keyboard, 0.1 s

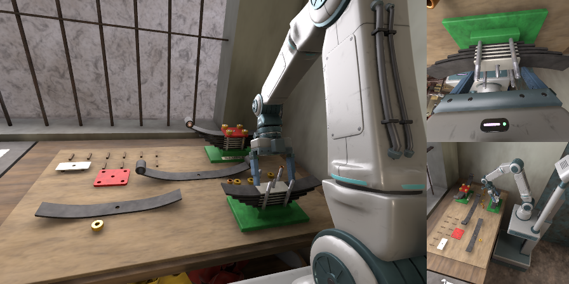R 214 334 476, 15 81 -57, 96 1 27, 105. Base. Camera 462, 5 44 90, 99 -11 0

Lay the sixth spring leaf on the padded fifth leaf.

> a5 r18 q1
